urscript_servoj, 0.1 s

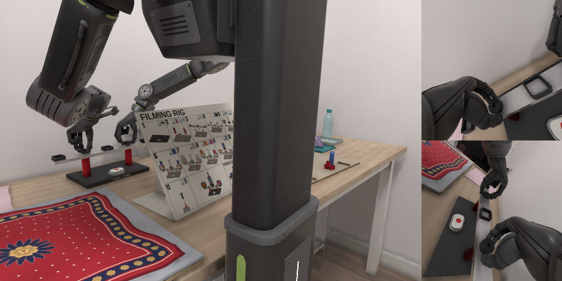R joints 65 24 -97 55 110 -34 -49, 596 -100 112, -1 -2 -100, 45 89 -2, 27, tips 12 20 104, 20 59 106, 6 59 105, -8 34 55, -18 33 50. L joints 35 12 -51 74 1 -71 62, 585 74 113, 0 -1 -100, -97 -24 0, 27, tips 12 -20 104, 20 -60 105, 6 -59 105, -8 -34 55, -18 -33 50. Torso joints 874. Base. Camera -362 472 356, 66 -72 -22, -74 -67 1
servoj([1.1362, 0.4267, -1.6923, 0.9648, 1.9128, -0.5967, -0.8580]) # right
rq_move(171) # right
set_thumb([0.012, 0.020, 0.104]) # right
set_index([0.020, 0.059, 0.106]) # right
set_middle([0.006, 0.059, 0.105]) # right
set_ring([-0.008, 0.034, 0.055]) # right
set_little([-0.018, 0.033, 0.050]) # right
servoj([0.6089, 0.2017, -0.8868, 1.2948, 0.0238, -1.2314, 1.0789]) # left
rq_move(170) # left
set_thumb([0.012, -0.020, 0.104]) # left
set_index([0.020, -0.060, 0.105]) # left
set_middle([0.006, -0.059, 0.105]) # left
set_ring([-0.008, -0.034, 0.055]) # left
set_little([-0.018, -0.033, 0.050]) # left
set_torso([0.874])
set_base([0.000, 0.000, 0.0000])

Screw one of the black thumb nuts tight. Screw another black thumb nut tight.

servoj([1.0854, 0.2946, -1.5130, 0.6562, 2.0532, -0.9340, -1.4286]) # right
rq_move(230) # right
set_thumb([0.013, 0.024, 0.104]) # right
set_index([0.020, 0.055, 0.106]) # right
set_middle([0.006, 0.054, 0.105]) # right
set_ring([-0.008, 0.034, 0.056]) # right
servoj([0.6181, 0.0736, -0.8380, 1.1779, -0.1418, -1.4107, 1.3461]) # left
rq_move(191) # left
set_thumb([0.012, -0.023, 0.104]) # left
set_index([0.020, -0.055, 0.105]) # left
set_middle([0.006, -0.055, 0.105]) # left
set_ring([-0.008, -0.034, 0.056]) # left
set_little([-0.017, -0.033, 0.050]) # left
set_base([0.000, 0.000, -0.0001])
